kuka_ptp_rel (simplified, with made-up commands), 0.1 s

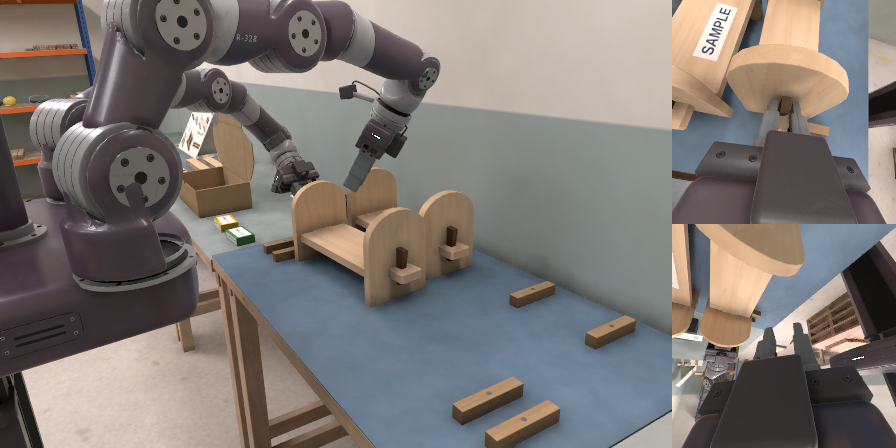R joints -11 26 57 27 -152 -84 -126, 487 4 239, -29 41 -86, -76 -65 -6, 27. L joints 28 68 17 44 -137 -82 44, 541 273 107, 0 -76 -66, -100 -1 1, 18. Torso joints 760. Base. Camera -19 -761 476, 49 81 -33, 85 -53 -5

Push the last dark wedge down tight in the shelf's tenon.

R: PTP_REL {A1 -0.03, A2 -0.05, A3 0.03, A4 0.02, A5 0.00, A6 0.02, A7 0.02}
L: PTP_REL {A1 0.85, A2 1.45, A3 -0.77, A4 -1.03, A5 2.00, A6 -2.77, A7 -0.97}
